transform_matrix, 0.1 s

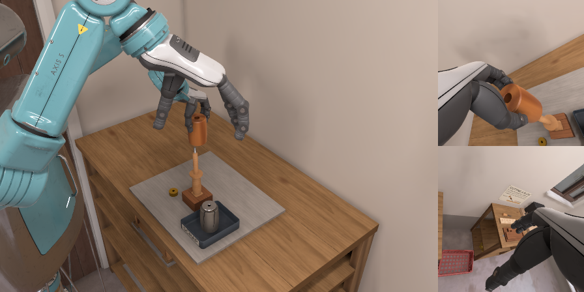R 532 -196 674, 0 0 -100, 100 0 0, 96, tips 15 -12 123, 21 106 124, 4 106 125. L 426 345 327, 1 0 -100, -43 -90 0, 49, tips 15 -14 124, 24 -79 126, 6 -79 125. Base. Camera 626 -704 1005, -10 81 -58, 99 12 -1
right matrix: 0.000 1.000 -0.002 0.532 1.000 0.000 0.001 -0.196 0.001 -0.002 -1.000 0.674; gripper: 0.096; thumb: 0.015 -0.012 0.123; index: 0.021 0.106 0.124; middle: 0.004 0.106 0.125
left matrix: 0.905 -0.426 0.006 0.426 -0.426 -0.905 -0.001 0.345 0.006 -0.002 -1.000 0.327; gripper: 0.049; thumb: 0.015 -0.014 0.124; index: 0.024 -0.079 0.126; middle: 0.006 -0.079 0.125
base: 0.000 0.000 0.000

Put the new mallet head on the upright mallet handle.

right matrix: 0.000 1.000 -0.002 0.532 1.000 0.000 0.001 -0.196 0.001 -0.002 -1.000 0.673
left matrix: 0.905 -0.424 0.000 0.417 -0.424 -0.905 -0.003 0.341 0.001 0.003 -1.000 0.325; gripper: 0.034; thumb: 0.017 -0.035 0.121; index: 0.023 -0.068 0.124; middle: 0.006 -0.069 0.123
